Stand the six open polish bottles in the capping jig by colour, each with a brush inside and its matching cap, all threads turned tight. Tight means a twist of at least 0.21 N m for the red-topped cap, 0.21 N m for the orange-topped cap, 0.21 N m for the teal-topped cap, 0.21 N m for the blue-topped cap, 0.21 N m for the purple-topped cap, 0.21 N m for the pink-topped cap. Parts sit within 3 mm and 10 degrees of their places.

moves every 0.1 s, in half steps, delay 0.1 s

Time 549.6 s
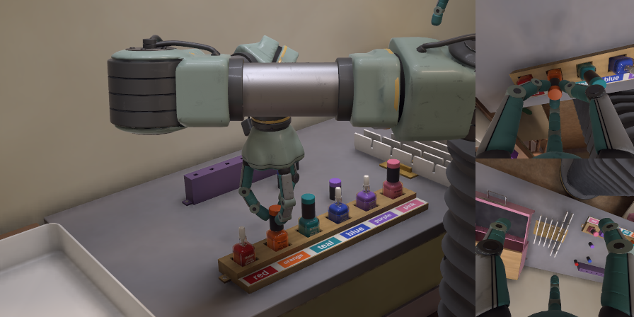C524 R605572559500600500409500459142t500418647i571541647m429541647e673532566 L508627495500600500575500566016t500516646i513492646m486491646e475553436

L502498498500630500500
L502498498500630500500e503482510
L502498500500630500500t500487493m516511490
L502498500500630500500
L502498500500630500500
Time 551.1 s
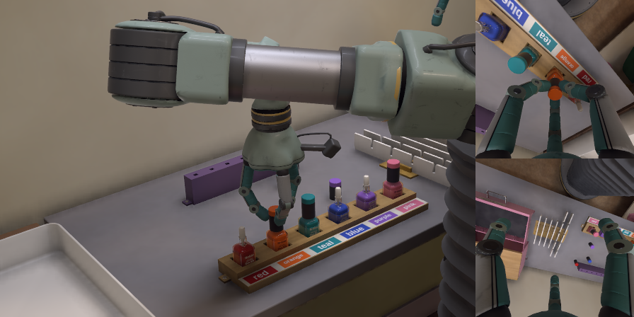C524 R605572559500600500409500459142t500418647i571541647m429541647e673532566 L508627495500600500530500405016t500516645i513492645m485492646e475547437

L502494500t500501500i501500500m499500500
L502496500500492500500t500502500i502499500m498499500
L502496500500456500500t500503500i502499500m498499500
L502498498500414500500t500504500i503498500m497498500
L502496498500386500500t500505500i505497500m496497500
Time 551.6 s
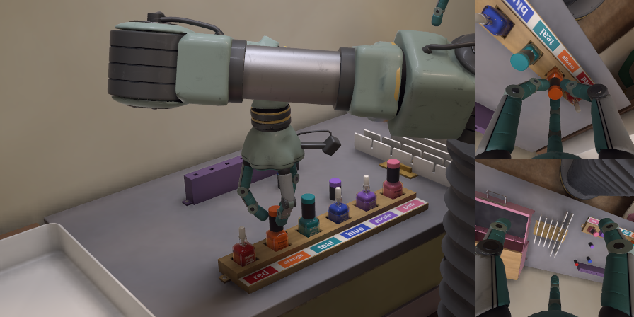C524 R605572559500600500409500459142t500418647i571541647m429541647e673532566 L508627495500600500552500414023t500520646i516491646m482490646e475548437

L502496498500376500500t500504500i505497500m496497500
L502496500500374500500t500503500e498510500
L502498500500374502500i502499501
L502498500500376502500
L504498497500376500500
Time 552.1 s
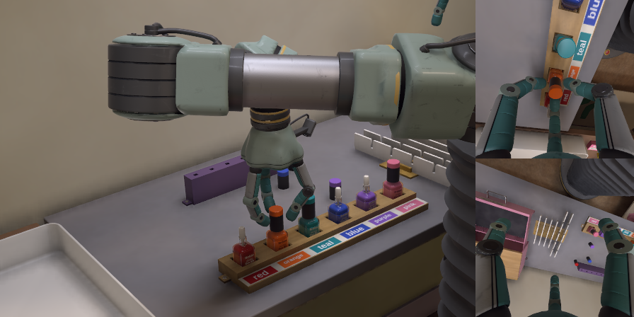C524 R605572559500600500409500459142t500418647i571541647m429541647e673532566 L508627495500600500600500494033t500525646i521488647m479487646e475551436

L504496497500374500500
L502496498500374500500
L502498500500374502500e498508502
L502498500500374500500
L504498499500374500500
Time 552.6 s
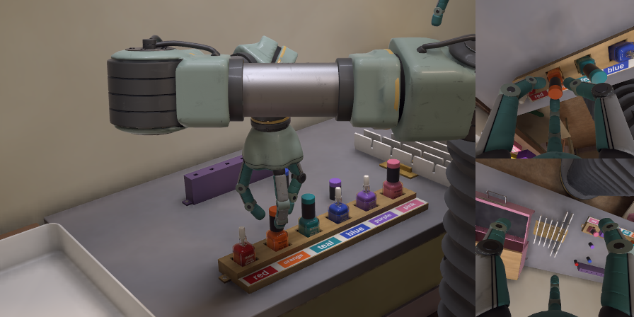C524 R605572559500600500409500459142t500418647i571541647m429541647e673532566 L508627495500600500560500580034t500525646i521488647m478487646e475554435

L502496500500374500500
L502498498500374502500
L502496500500374502500e501508506
L504498499500374500500
L504496499500374500500
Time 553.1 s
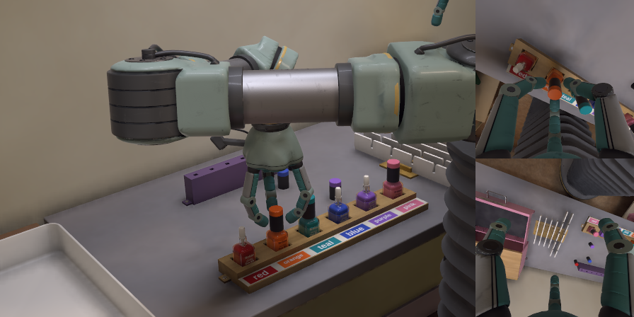C524 R605573559500600500409500459142t500418647i571541647m429541647e673533566 L508627495500600500467500594034t500525646i521488647m478487646e475556435

L502496498500374500500
L502496498500380500500
L502498498500400500500
L502498500500426500500
L502498500500456500500
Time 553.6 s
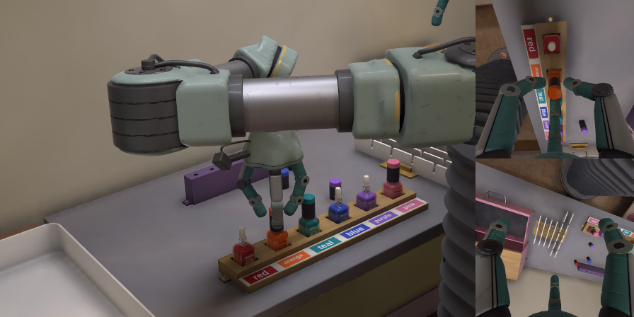C524 R605572559500600500409500459142t500418647i571541647m429541647e673533566 L508627495500600500407500538034t500525646i521488647m478487646e475559434

hold
hold
hold
Lt500497501i496502500m503502501
L504500497t500496501i495503500
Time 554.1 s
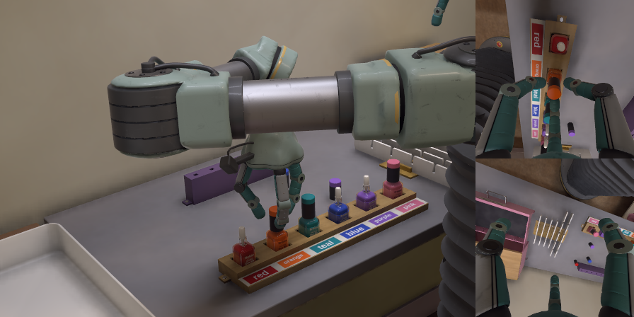C524 R605572559500600500409500459142t500418647i571541647m429541647e673533566 L508627495500600500404500529032t500524646i521488647m479488646e475560434

Lt500495500i495503500m504502500
Lt500494500i495503500m505503500
Lt500496499i496502498m504503498
L502496500500508500500t500488495i485509492m515509492e499494508
L502498500500546500500t500488494i485509491m515509491e499490508
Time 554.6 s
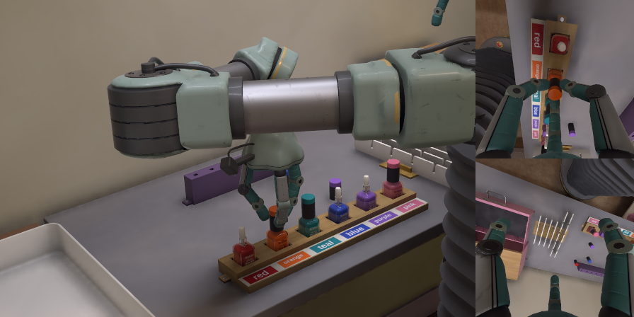C524 R605572559500600500409500459142t500418647i571541647m429541647e673533566 L508628495500600500405500531018t500517646i514492646m485492646e475560434

L502496500500588500500i487508493m514507493
L502498500500618500500i486508493m514507493
L502498500500626500500t500488494i484509491m517508491
L502498500502628500500t500486493i481510489m519510490
Re498500498 L502498500502630500500t500485493i480511488m520510489e501484506
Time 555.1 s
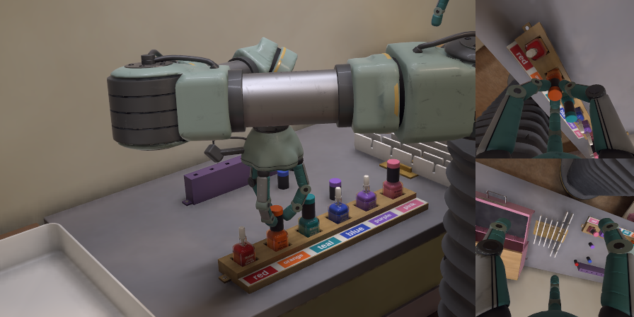C524 R605572559500600500409500459142t500418647i571541647m429541647e673532566 L508628495500600500449501586016t500516646i514492646m485492645e475558434

L504498499502630500500i481511488
L504496499500630502500t500486493m519510489
L502498500500630502500t500487494i482510490m518509490
L502498498500630500500t500488494i483509490m517509490
L502498498500630500500m517508491e501484506
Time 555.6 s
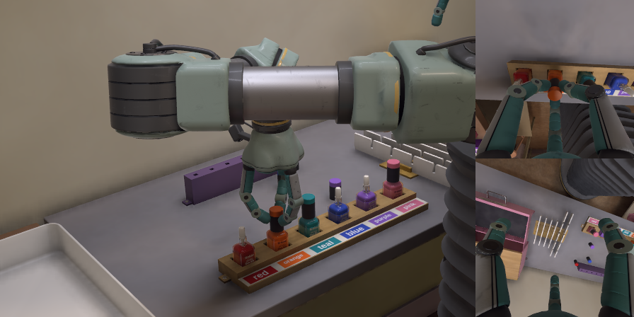C524 R605572559500600500409500459142t500418647i571541647m429541647e673532566 L508628495500600500555500584016t500516646i514492646m485492646e475554435

L502498498500630500500t500489494i484509491m516508491
L502498500500630500500
L502498500500628500500i485509491
L502498500500628500500
L502498498500626500500t500488494i483509490m517508491e501482506
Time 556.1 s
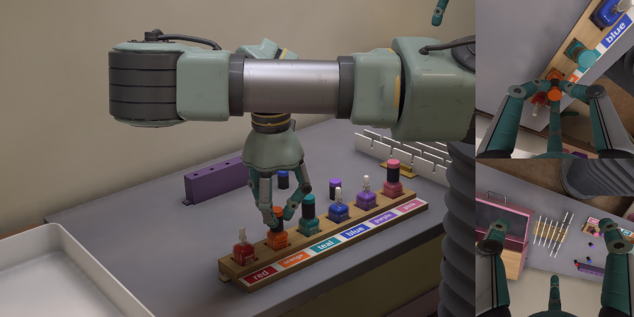C524 R605572559500600500409500459142t500418647i571541647m429541647e673532566 L508628495500600500600500498016t500516646i514493646m485492646e475551436

L502498498500608500500
L502496500500586500500t500487494i482510490m518508490
L502498500500568500500
L502498500500562500500
L502498498500558500500t500488494i486512491m520505490
